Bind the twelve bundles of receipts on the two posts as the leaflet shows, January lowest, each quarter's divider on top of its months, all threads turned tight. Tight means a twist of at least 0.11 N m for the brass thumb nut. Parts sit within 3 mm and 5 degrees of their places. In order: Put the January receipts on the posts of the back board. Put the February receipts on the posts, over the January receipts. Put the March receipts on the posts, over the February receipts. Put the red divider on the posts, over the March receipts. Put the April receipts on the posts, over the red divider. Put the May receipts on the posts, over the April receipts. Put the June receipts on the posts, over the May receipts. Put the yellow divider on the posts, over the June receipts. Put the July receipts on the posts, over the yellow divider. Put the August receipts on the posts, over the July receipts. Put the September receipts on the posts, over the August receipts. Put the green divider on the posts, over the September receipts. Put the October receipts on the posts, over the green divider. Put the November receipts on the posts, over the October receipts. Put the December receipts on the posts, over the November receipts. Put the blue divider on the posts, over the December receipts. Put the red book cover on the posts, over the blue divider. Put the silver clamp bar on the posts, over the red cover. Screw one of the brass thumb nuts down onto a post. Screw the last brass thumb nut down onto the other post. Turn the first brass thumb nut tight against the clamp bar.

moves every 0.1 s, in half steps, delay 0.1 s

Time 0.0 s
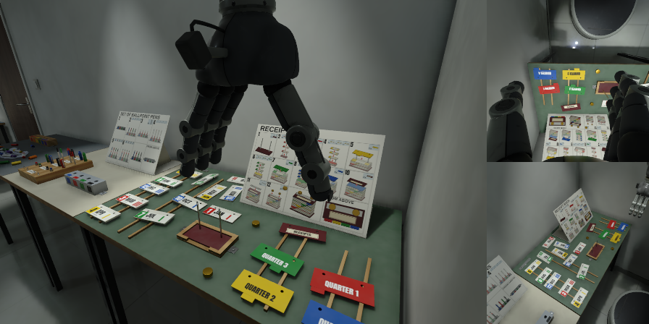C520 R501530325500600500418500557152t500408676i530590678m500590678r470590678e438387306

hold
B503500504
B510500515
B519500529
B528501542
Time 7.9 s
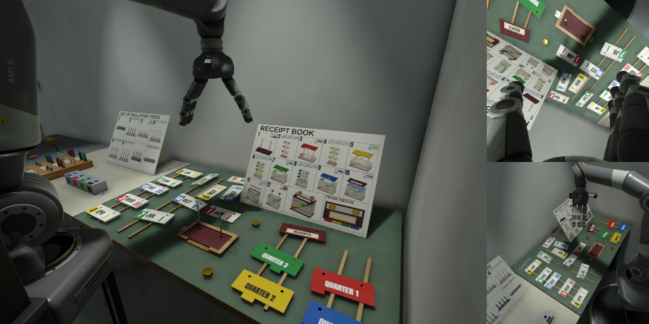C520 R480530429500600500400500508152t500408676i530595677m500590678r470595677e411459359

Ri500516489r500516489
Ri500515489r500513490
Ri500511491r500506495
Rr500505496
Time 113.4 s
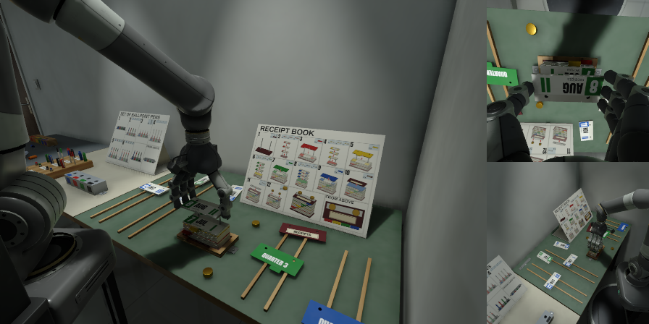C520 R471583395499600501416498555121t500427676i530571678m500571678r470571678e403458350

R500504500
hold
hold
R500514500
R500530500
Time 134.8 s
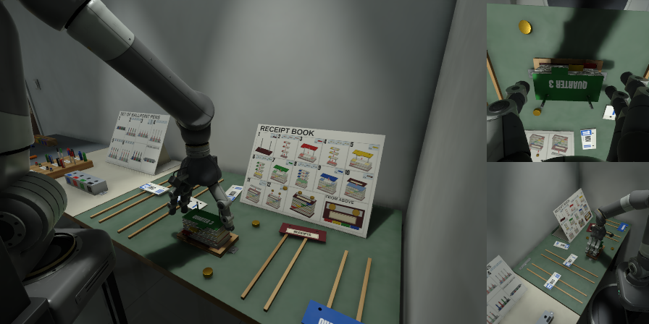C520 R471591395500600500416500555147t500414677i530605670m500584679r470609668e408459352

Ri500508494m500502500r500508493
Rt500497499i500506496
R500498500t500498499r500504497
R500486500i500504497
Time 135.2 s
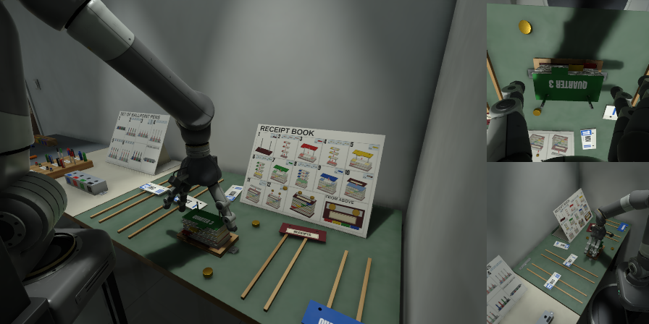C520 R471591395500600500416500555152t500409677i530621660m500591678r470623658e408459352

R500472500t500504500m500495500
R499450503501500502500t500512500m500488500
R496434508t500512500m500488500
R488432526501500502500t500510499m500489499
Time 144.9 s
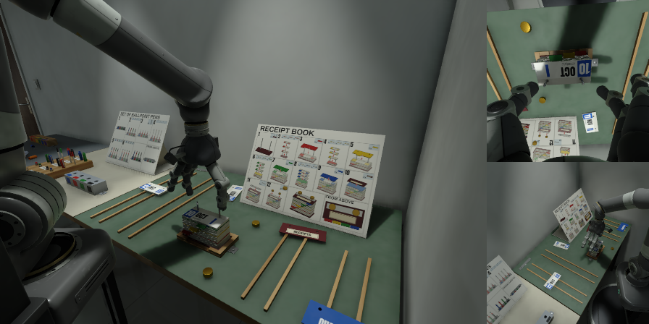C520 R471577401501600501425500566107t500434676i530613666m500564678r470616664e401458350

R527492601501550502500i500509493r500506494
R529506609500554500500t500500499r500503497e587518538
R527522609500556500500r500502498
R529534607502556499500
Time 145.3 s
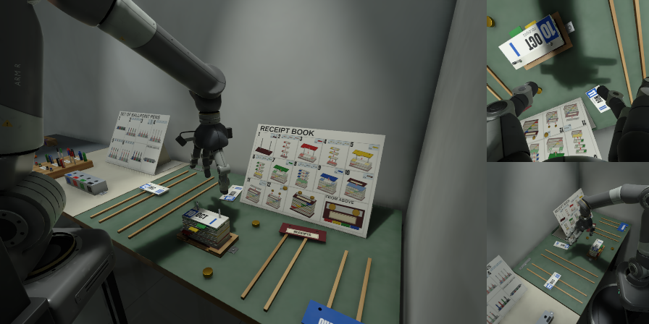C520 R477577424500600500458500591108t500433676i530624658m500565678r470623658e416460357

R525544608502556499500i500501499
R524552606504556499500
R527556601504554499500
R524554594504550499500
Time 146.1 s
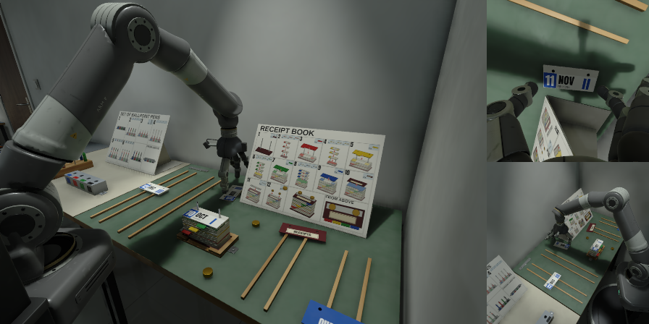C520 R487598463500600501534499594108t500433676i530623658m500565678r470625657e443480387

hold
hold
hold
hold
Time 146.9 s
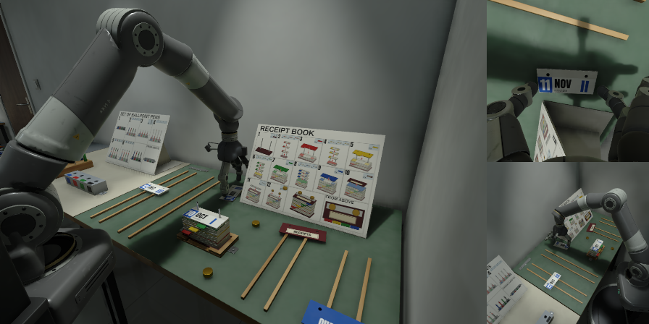C520 R487601464500600501537499593108t500433676i530623658m500565678r470625657e444482390

R499524498
R500518500
R500510500
hold
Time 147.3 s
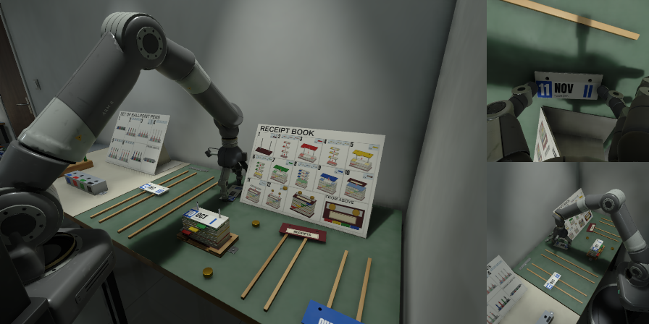C520 R487606463500600501537499593108t500433676i530623658m500565678r470625657e445483391

hold
Rt500509500m500492500
Rt500512500m500489500
Rm500488500
Rt500509500m500499500
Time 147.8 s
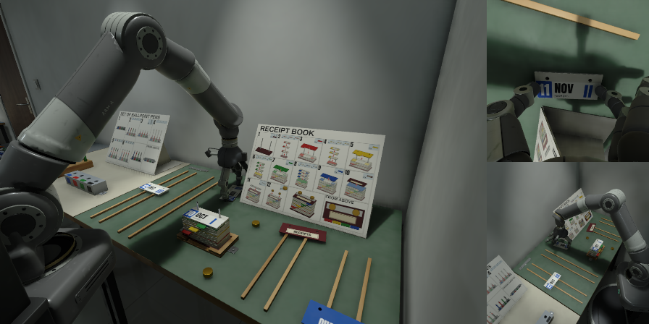C520 R487606463500600501537499593098t500439675i530623658m500560678r470625657e445483391

Rt500498501i500501499m500495500r500499501
Rt500501501i500497502m500488500r500493506
Rt500505500i500493506m500481499
Rt500507500i500491507r500492506
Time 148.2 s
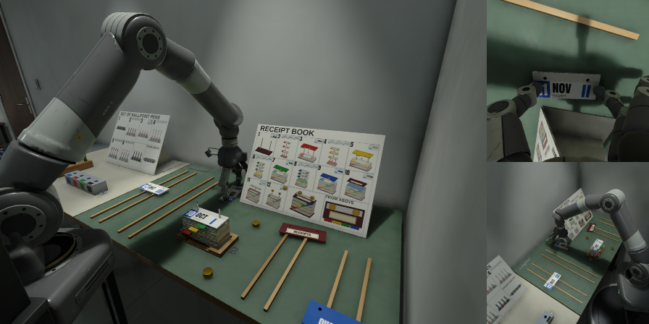C520 R487606463500600501537499593092t500441676i530620661m500556678r470621660e445483391

Rt500513499i500493505m500480498r500492506
Ri500494504m500480498r500492506
Ri500493505r500492505
Ri500492505m500479498r500492505
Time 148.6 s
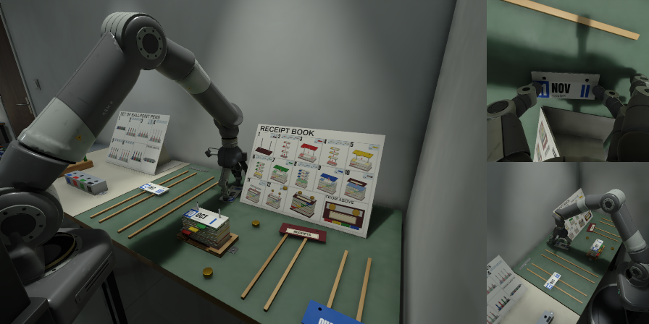C520 R487606463500600501537499593092t500440676i530611668m500556678r470612667e445483391

Rt500514500i500494503r500492505
Ri500499501r500492505
Ri500497501r500492505
hold
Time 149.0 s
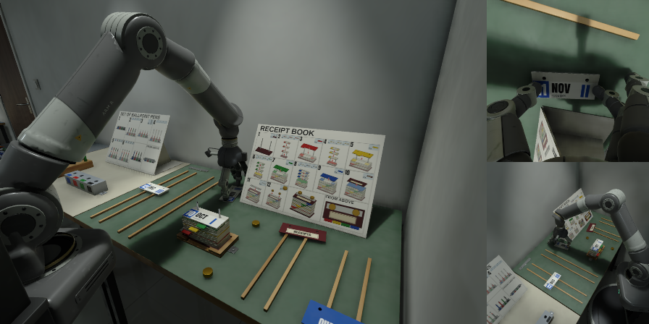C520 R487606463500600501537499593092t500440676i530606671m500556678r470602673e445483391

Ri500501499r500496502
R499496498
R497484497
R490466491
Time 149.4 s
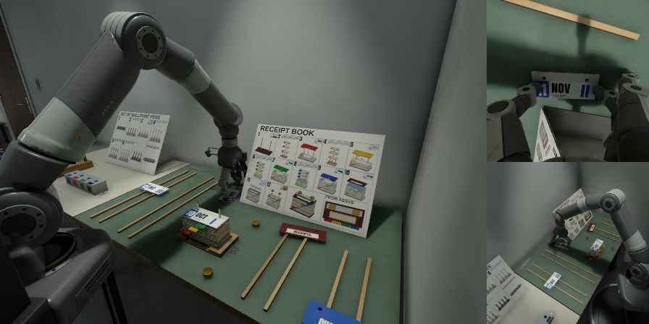C520 R487605463500600501537499593092t500440676i530601674m500556678r470597676e445483391

R480448480
R464440466500508500500m500479498r500499500
R450438452500520500500
R444442440500534500500
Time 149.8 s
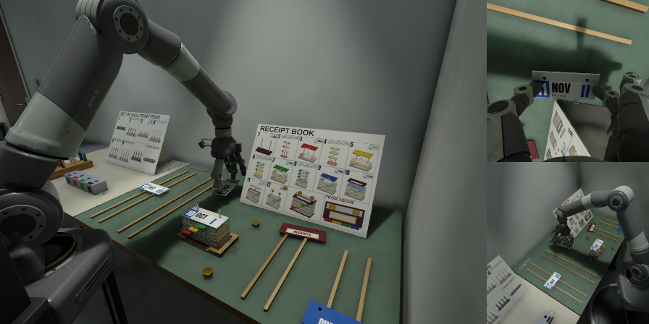C520 R481594457501600502542498591094t500439676i530603674m500556678r470596676e438476384

R442448430500550500500r500498500
R452454422498562501500
R466460414498570501500
R481466407499576503500
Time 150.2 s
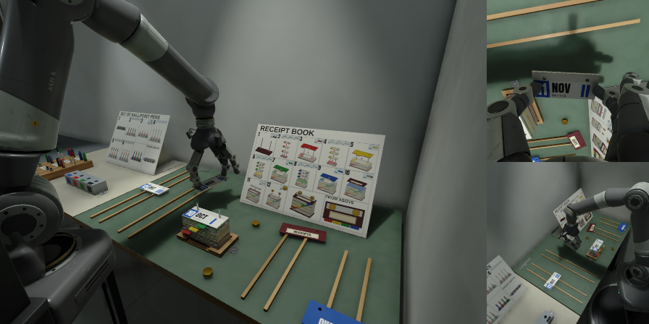C520 R470583441503600502575497567094t500439676i530603674m500556678r470594676e422464371

R493472400497578503500
R502478397497578503500
R510484394498578501500
R513488395498576501500
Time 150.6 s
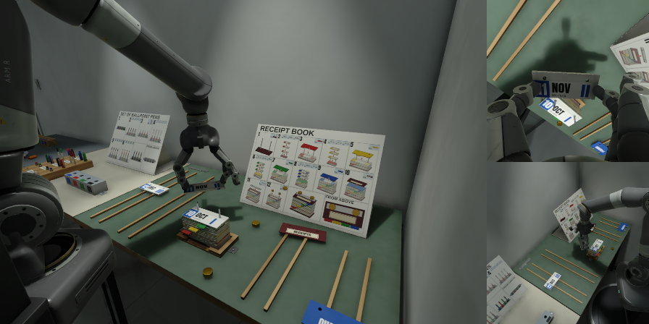C520 R469577419502600500599498513094t500438676i530603674m500556678r470594676e409459358

R512494400499572503500
R511500415497566503500
R510504435496558501500
R506508459497544499500
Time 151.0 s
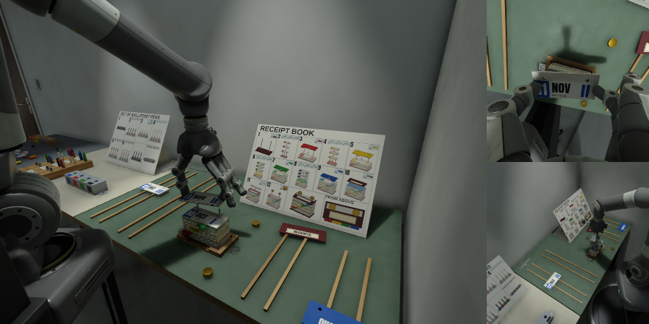C520 R471576398501600499592499460094t500439676i530603674m500556678r470594676e401458349

R504510482498524501500
R502506493498508501500
R502504499
hold
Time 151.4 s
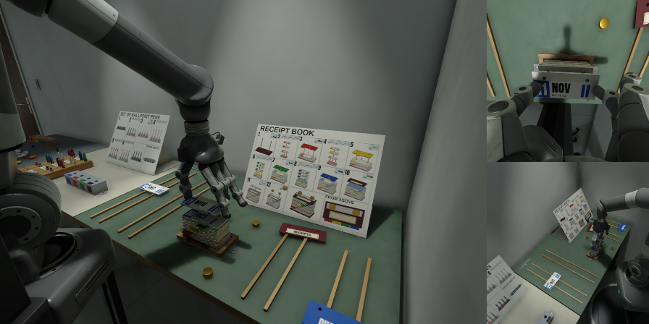C520 R472577394501600498584499446094t500439676i530603674m500556678r470594676e401458348

hold
hold
R497502499502500499500
R497504499504498499500
R499506498
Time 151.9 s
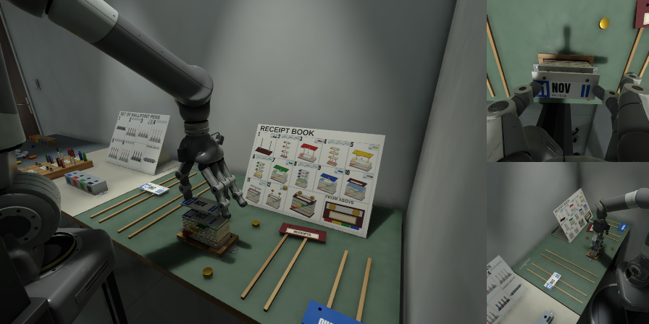C520 R472578394501600499584499446094t500439676i530603674m500556678r470594676e400458348

R502508499
R501508502
R500506500
R500506500
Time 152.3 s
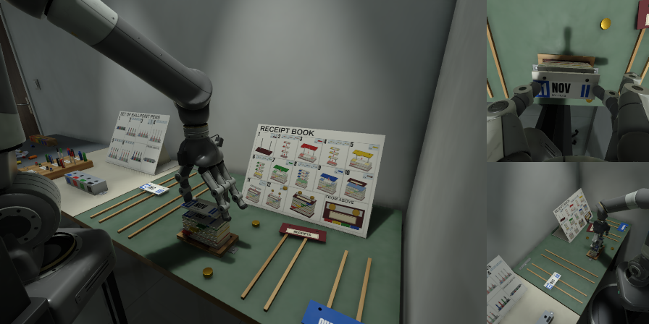C520 R472579394501600500585499447094t500439676i530603674m500556678r470594676e401458348

R500508500
hold
hold
hold
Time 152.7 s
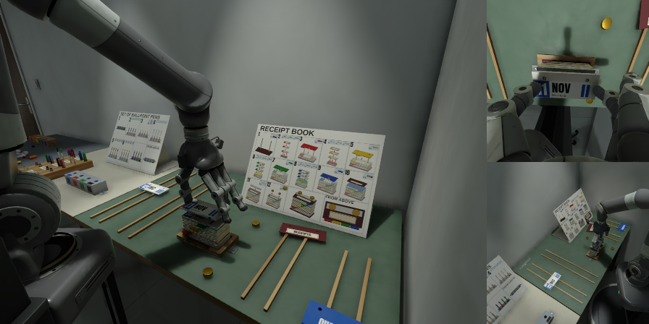C520 R472581394501600500585499447094t500439676i530603674m500556678r470594676e401458348

R500512500
R500526500
R500526500
R500516500
R500508500
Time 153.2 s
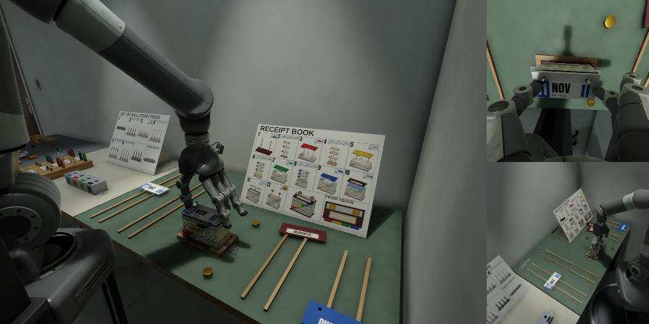C520 R472585394501600500585499447094t500439676i530603674m500556678r470594676e404458350

hold
hold
Rt500515499i500506496m500486499
Rt500510502i500505497m500491501r500500501
Rt500495504i500498501m500499503r500499501
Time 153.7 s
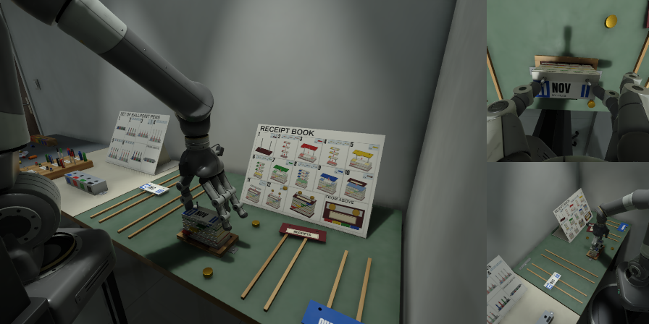C520 R472586394501600500585499447094t500439676i530603673m500557678r470594676e404458350

Rt500477503i500491504m500517503r500497502
Rt500469499i500492504m500533499r500496502
Rr500497501
R500502500500500500500t500487496i500495501
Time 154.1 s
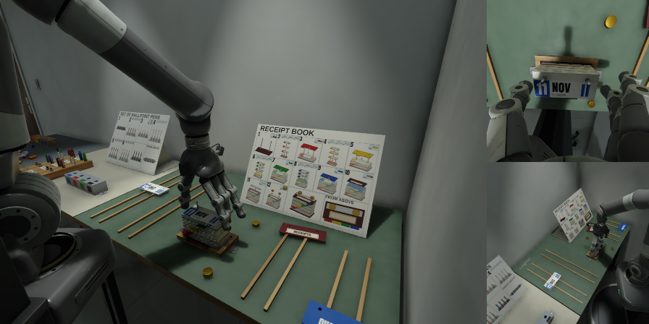C520 R472586394501600500585499447139t500417679i530596677m500579681r470591678e404458350

Rt500494497m500506498
Ri500495501
R500498500t500502499i500494500m500497499r500496500
R498488501500498500500t500510500i500487500m500489500r500488500
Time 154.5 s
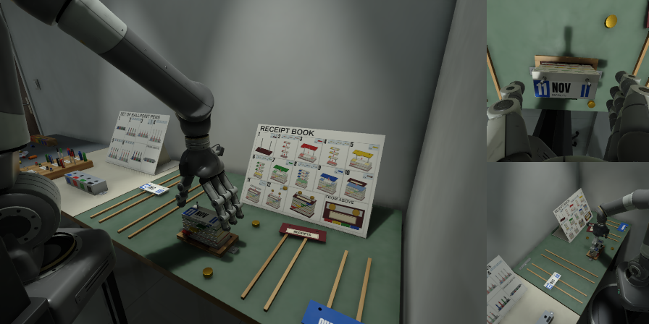C520 R472586394501600500585499447152t500409676i530591678m500590678r470590678e404458350

R496476506500492500500t500503502i500499501m500499501r500498501
R487468517500474500500t500501500i500499500m500498500r500499500
R475468531500456500500t500502499i500496499m500496499r500496499
R462476546500446500500t500502498i500496499m500496499r500497499
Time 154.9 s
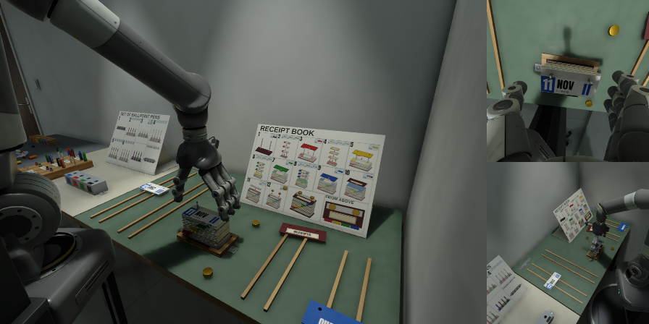C520 R470580397501600501591499459148t500413677i530585679m500584679r470585679e402458349

R450486561500440500500t500503499i500496499m500496499r500497499
R443496570498434501500t500503500m500499500r500499500
R441504573500430500500t500503502i500497501m500497501r500497501
R441510573500428500500t500502500i500499500m500499500r500499500
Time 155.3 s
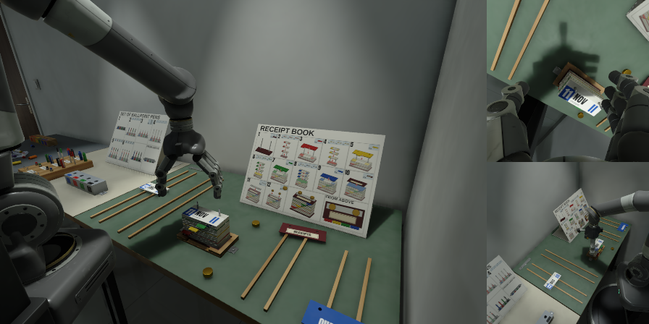C520 R458578411501600500600499508138t500417676i530579678m500579678r470580678e399458348

R442512573500424500500t500502501i500498501m500498501r500498501
R442516573501422502500t500507501i500496501m500496501r500496501
R442520573501420502500t500501500i500499500m500499500r500499500
R442522573503418501500t500499498i500502499m500502499r500501499
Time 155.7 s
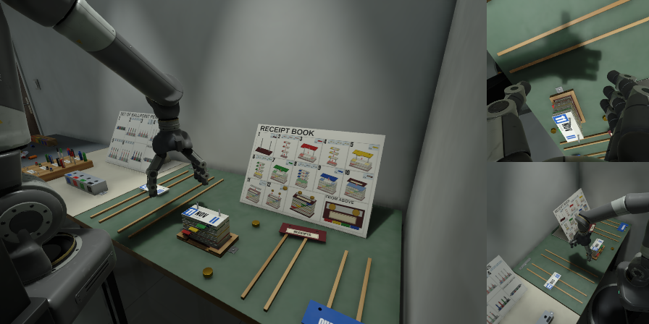C520 R445581427501600500578499563132t500421677i530576679m500576679r470577679e402458354

R441522571503418501500t500497498m500503499
R441520571502418499500t500498499i500502500e527510543
R443522572500418500500
R445522571501420502500
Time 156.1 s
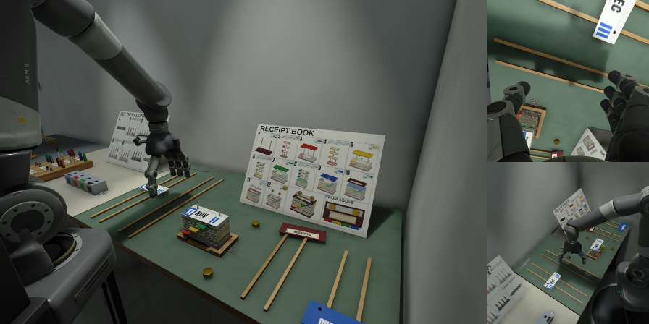C520 R431586443501600501524499597136t500419676i530579678m500578678r470578678e407460364

R441522573503422501500
R441522571502426499500
R441522571502428499500
R443522572503432501500
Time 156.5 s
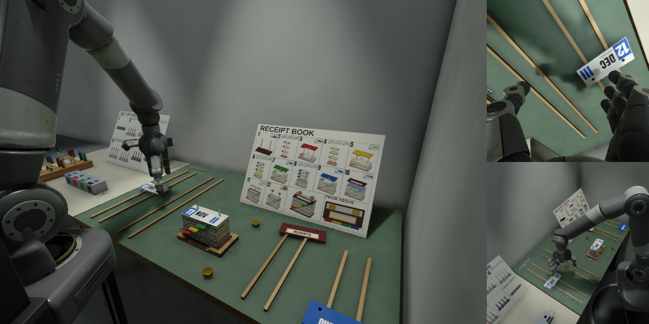C520 R418591459500600500464500593136t500419676i530579678m500578678r470578678e413464377

R448524566503436501500
R456526555501442502500
R466526540500450500500
R481522524502466499500
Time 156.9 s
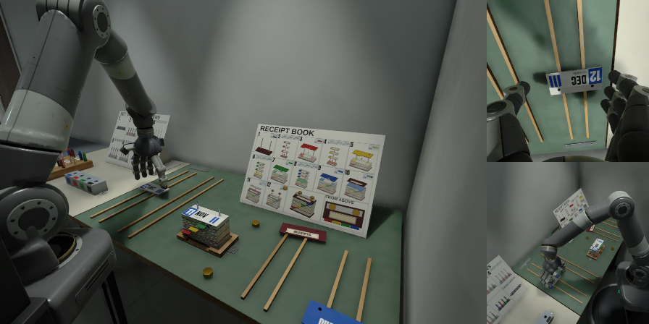C520 R407597473499600500424499565136t500419676i530579678m500578678r470578678e418471391

R490516512503480501500
hold
hold
hold
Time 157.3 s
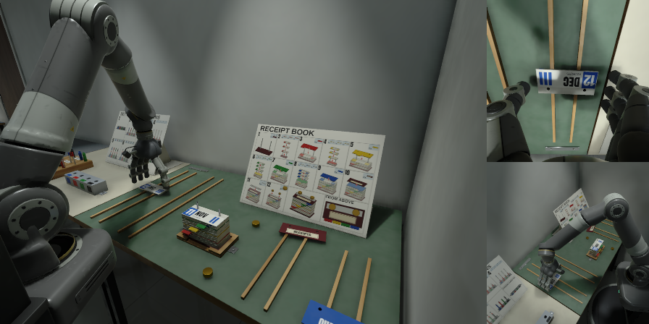C520 R405600476499600501416499554136t500419676i530579678m500578678r470578678e419474395

R501506497
R501516497
R500522500
R500526500
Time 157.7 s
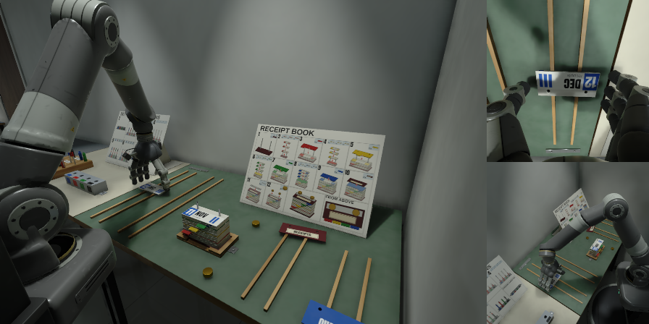C520 R405602475499600501416499555136t500419676i530579678m500578678r470578678e419474396

R500522500
R500516500
hold
hold
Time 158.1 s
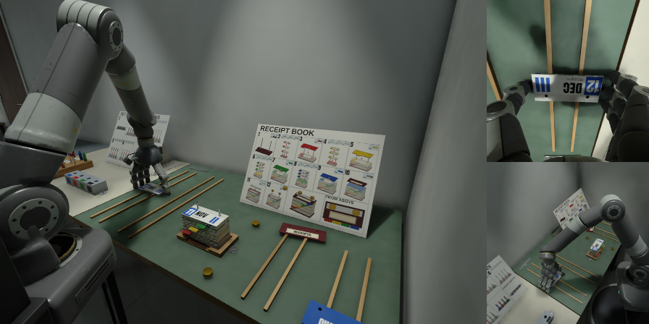C520 R405606475499600501416499555136t500419676i530579678m500578678r470578678e420476398

R502500499
Rt500510500i500492500m500491500r500491500
Rt500514500i500489500m500488500r500487500
Rt500512500i500489500m500488500
Rt500501500i500496500m500499500r500499500
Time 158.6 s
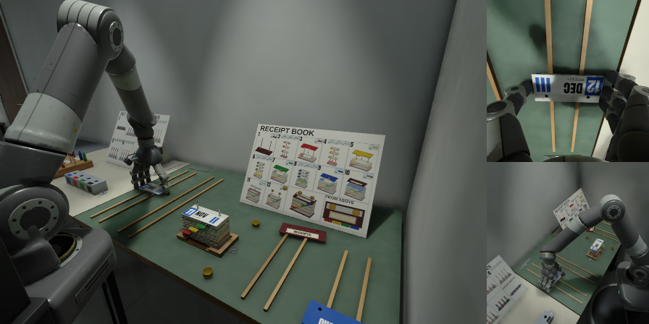C520 R405606475499600501416499555123t500426676i530572678m500572678r470571678e420476398

Rt500498501i500501500m500499501r500499501
Rt500503502i500501500m500498501r500498501
Rt500507502i500499500m500496501r500496501
Ri500497501
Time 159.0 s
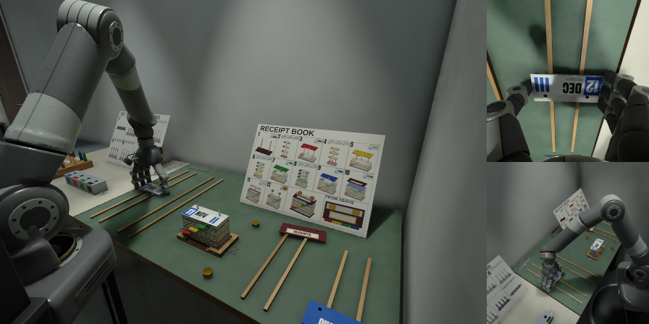C520 R405606475499600501416499555122t500425676i530570678m500570678r470570678e420476398

Rt500509501i500495500m500494500r500494500
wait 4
R501486497
R505472492
R518458479
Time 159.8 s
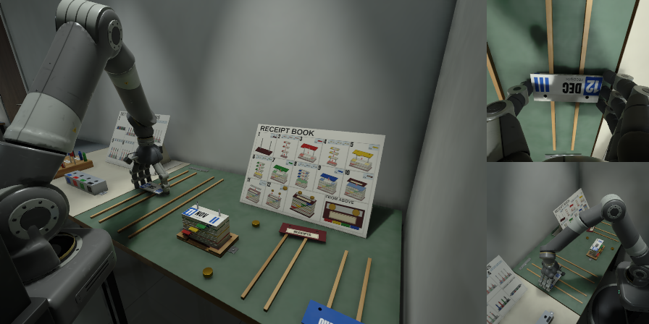C520 R406604475499600501416499555121t500425676i530569678m500569678r470569678e420476397

R530452461
R550448439
R565452421
R573458409
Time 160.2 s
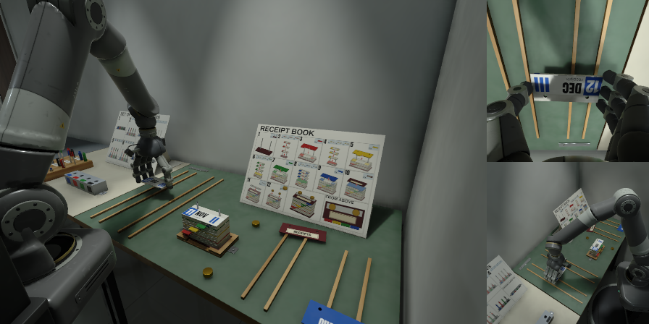C520 R415594464499600501416498555121t500425676i530569678m500569678r470569678e419469385

R576462406
R578462405
R580462405497500499500
R579462403
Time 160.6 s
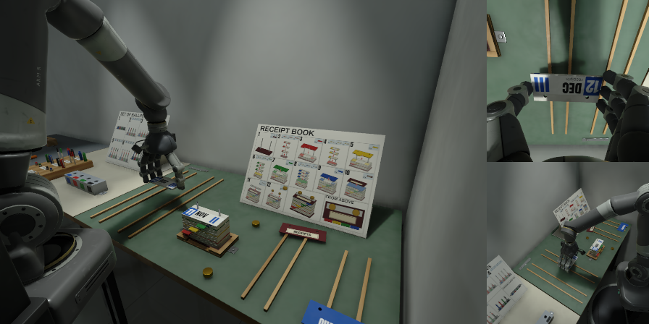C520 R432585443499600502416498554121t500425676i530569678m500569678r470569678e412461365

R577464403
R579468403
R579474403
R581482402
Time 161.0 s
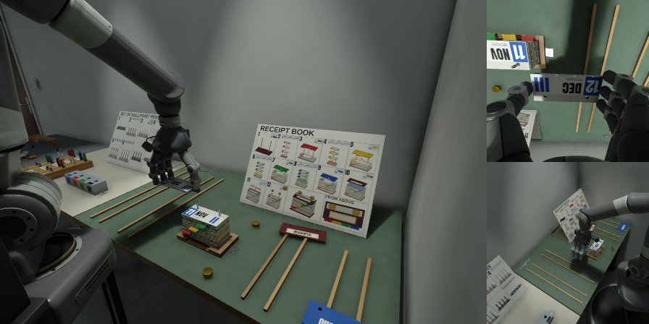C520 R449577421499600502416498554121t500425676i530569678m500569678r470569678e400458353

R579490403
R574502411
R562510424
R545516447
